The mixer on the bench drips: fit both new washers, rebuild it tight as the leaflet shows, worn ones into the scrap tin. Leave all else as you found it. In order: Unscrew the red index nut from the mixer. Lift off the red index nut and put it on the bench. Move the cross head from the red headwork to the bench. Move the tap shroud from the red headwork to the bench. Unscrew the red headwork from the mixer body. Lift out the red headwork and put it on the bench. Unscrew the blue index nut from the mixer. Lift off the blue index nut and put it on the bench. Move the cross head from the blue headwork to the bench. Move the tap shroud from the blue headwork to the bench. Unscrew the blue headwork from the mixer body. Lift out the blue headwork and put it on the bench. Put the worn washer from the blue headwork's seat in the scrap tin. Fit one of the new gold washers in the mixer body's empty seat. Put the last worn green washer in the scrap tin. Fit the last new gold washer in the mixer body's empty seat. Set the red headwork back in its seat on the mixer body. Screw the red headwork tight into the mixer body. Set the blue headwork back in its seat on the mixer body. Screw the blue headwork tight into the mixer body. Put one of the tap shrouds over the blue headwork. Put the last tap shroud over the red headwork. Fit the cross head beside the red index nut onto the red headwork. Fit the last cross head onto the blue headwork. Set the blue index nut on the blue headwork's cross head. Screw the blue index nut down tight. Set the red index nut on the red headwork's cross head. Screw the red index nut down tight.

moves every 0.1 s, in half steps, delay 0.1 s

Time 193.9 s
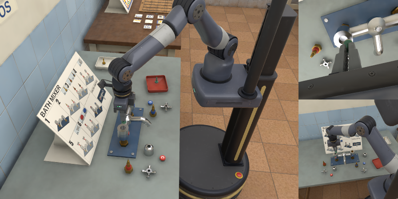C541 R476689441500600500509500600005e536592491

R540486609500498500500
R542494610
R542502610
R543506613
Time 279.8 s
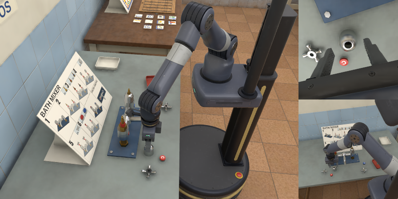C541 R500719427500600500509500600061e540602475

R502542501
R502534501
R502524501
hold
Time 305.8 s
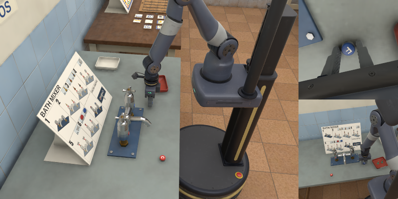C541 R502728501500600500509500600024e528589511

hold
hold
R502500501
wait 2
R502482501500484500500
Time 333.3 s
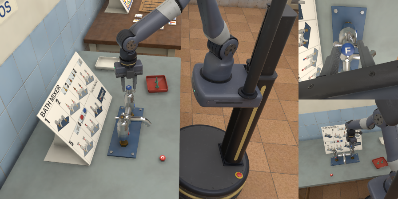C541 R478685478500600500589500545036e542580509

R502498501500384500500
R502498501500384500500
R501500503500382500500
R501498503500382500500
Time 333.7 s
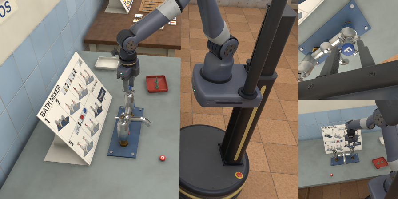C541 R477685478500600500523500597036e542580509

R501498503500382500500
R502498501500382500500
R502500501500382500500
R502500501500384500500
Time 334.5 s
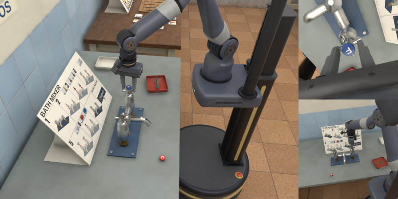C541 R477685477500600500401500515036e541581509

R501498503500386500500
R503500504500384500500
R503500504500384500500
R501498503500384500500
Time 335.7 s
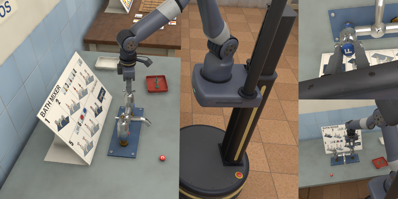C541 R478685477500600500511500401024e542580509

R501498503500532500500
R501498503500562500500
R501498503500588500500
R501498503500606500500
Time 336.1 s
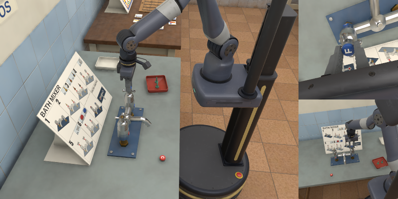C541 R478685477500600500480500402024e541581509

R501498503500614500500
R501498503500614500500
R501498503500614500500
R503498504500616500500
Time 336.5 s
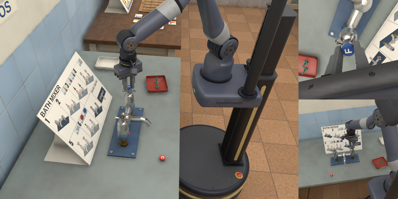C541 R477685477500600500408500460024e541581509

R503498504500614500500
R503498504500616500500
R503498504500618500500
R503498504500618500500
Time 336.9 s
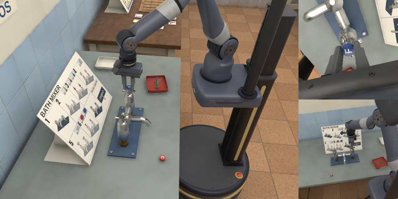C541 R477685477500600500405500533024e541581509

R503498504500616500500
R503498504499614502500
R503498504499616502500
R503498504500616500500
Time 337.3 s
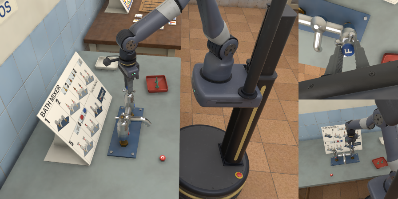C541 R477685477500600500474500597024e541581509

R504498502498616499500
R504498502498616499500
R504498502498616499500
R504498502500614500500
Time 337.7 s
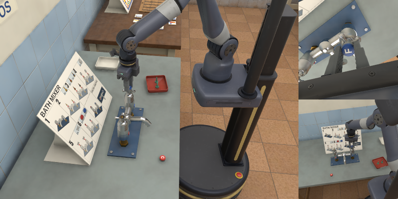C541 R477685478500600500557500582024e541581509

R504498502500614500500
R504498502497614501500
R504498502497610501500
R502498501500602500500
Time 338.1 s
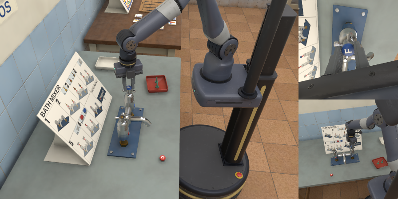C541 R477686478500600500599500514024e541580509

R502498501500580500500
R502498501500556500500
R503498504499532502500
hold
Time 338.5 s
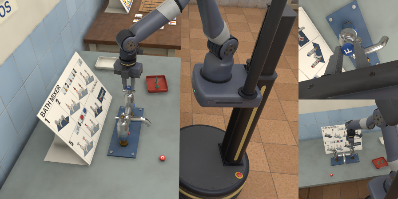C541 R477685478500600500596500470024e542580509

R502500501500502500500
hold
hold
R502500501500500500514
hold
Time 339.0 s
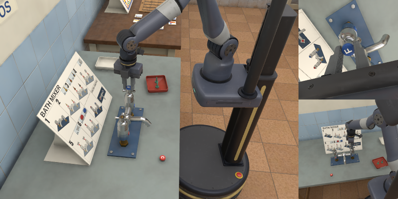C541 R477685478500600500595500470023e542581509

hold
R501498503
R501494503
R501476503500498500500
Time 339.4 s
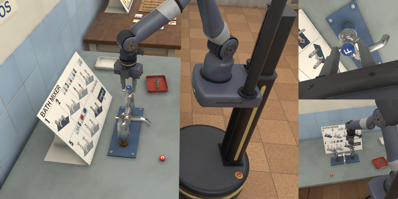C541 R477686477500600500595500470037e541581509

R505460498500492500500
R517462480500478500500
R531476458500464500500
R543502435500448500500
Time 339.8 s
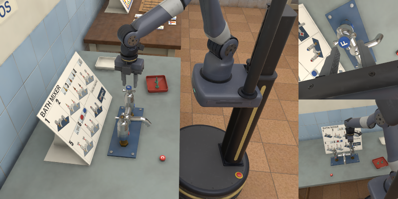C541 R481679473500600500599500485037e546578509

R553522420500438500500
R557536413500434500500
R557544413498432499500
R556550414498430499500
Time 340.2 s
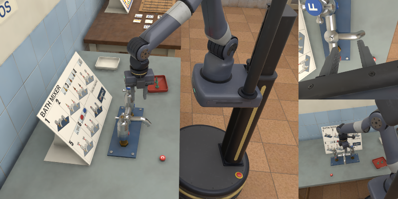C541 R490684457499600501596500526037e547580502

R555554416500430500500
R553554420500432500500
R552558421498432499500
R552562423498432499500
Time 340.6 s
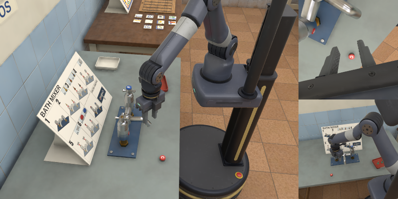C541 R503698436500600501566500576037e547587487

R551564425498434499500
R546566429498436499500
R540562442500442500500
R527552462500454500500
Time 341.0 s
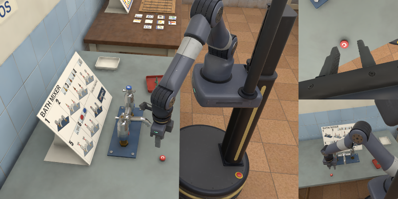C541 R512711422500600501528499596037e548595476

R516538479497470501500
R505520494497486501500
R503506499
hold
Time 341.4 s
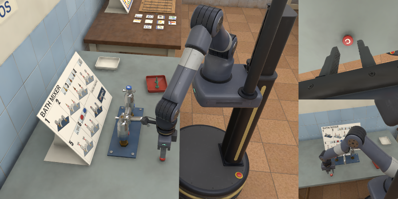C541 R515718418500600500509500600037e548601470

hold
R500514500
R500532500
R501540503
R501534503
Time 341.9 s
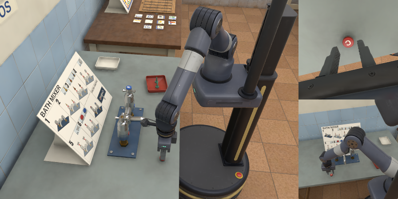C541 R515723417500600500510500600037e546604468

R501528503
R500520500
hold
R502502501
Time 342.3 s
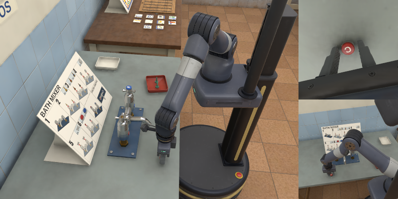C541 R515728418500600500510500600037e545607466

R501498503500498500462
hold
hold
hold
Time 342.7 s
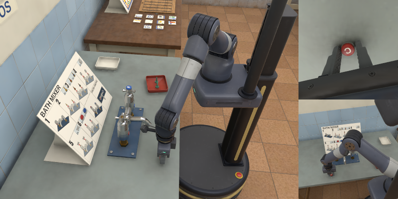C541 R515728418500600500509500600024e545607466

hold
hold
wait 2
R500480500500484500500
R499458502500464500500
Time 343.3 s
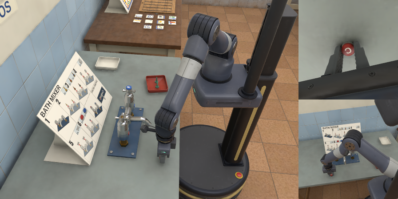C541 R515728418500600500507500600023e545607466

R495438504500434500500
R492426507500408500500
R484420510500394500500
R477420513500388500500
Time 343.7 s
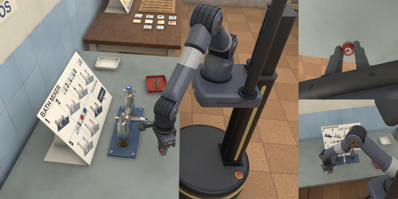C541 R512712418500600499446500584023e548598473

R469422516502386501500
R467426516502388501500
R458428519502386501500
R455432522500386500500
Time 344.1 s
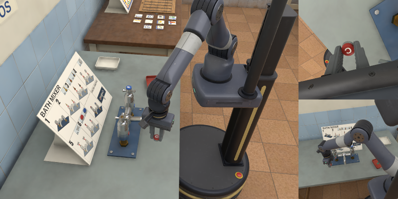C541 R505696422500600500401500515023e548592480

R449436523500384500500
R446438526502384501500
R440446527502386501500
R438452528500386500500
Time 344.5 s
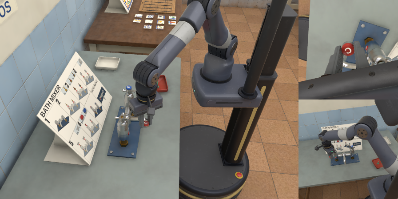C541 R495685426500600500417500444023e546590484

R432460530500386500500
R431470532499388502500
R435492529499394502500
R443510527501402503500
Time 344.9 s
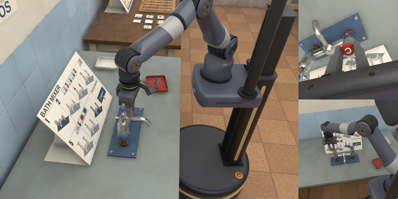C541 R478678433500600500496500400023e538593488

R464524517502426501500
R485526508500452500500
R498516504499478502500
R501504503
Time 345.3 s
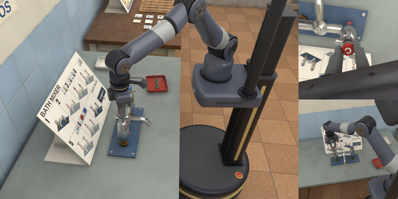C541 R473683435500600500535500406023e534596487

hold
R502498501500500500500
hold
R503502504
R501506503
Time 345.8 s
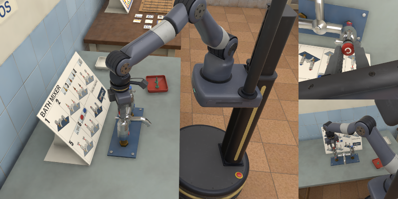C541 R473683435500600500535500406023e534596487

R501510503
R502510501
hold
R501502503
